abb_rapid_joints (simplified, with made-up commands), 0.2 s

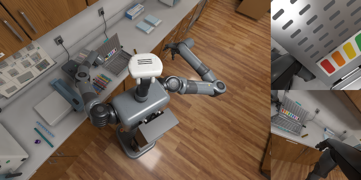R joints -62 62 61 136 83 -60 8, 345 -495 248, 0 0 -100, 100 0 0, 96, tips 17 -13 122, 29 106 123, 6 107 125, -18 107 121. L joints 78 20 -94 43 -124 52 -99, 717 51 19, 5 0 -100, -93 -36 -4, 1, tips 16 -39 123, 24 -57 125, 6 -57 124, -13 -40 61. Torso joints 756. Base. Camera -150 187 1121, 36 -26 -90, -52 -85 4
T_ROB_R: MoveAbsJ [-61.6,61.9,60.7,136.2,82.8,-60.0,7.9], v10, fine, tool0;
T_ROB_R: g_MoveTo 96.0;
T_ROB_R: Set_thumb [16.8,-12.7,121.9];
T_ROB_R: Set_index [29.1,106.0,123.5];
T_ROB_R: Set_middle [5.6,107.0,124.6];
T_ROB_R: Set_ring [-18.0,106.8,121.1];
T_ROB_L: MoveAbsJ [78.3,20.2,-93.8,43.2,-123.7,52.3,-99.1], v10, fine, tool0;
T_ROB_L: g_MoveTo 1.4;
T_ROB_L: Set_thumb [16.5,-38.9,123.0];
T_ROB_L: Set_index [24.4,-56.7,124.6];
T_ROB_L: Set_middle [5.6,-56.9,123.9];
T_ROB_L: Set_ring [-13.2,-40.3,61.0];
Set_torso [756.4];
Set_base [0.0,0.0,0.0];

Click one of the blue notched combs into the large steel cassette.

T_ROB_L: MoveAbsJ [78.5,20.5,-93.8,43.8,-123.6,52.5,-98.9], v20, fine, tool0;
T_ROB_L: g_MoveTo 0.0;
T_ROB_L: Set_thumb [20.7,-67.1,109.1];
T_ROB_L: Set_index [23.4,-41.0,118.3];
T_ROB_L: Set_middle [5.6,-43.7,116.7];
T_ROB_L: Set_ring [-13.2,-40.8,58.6];
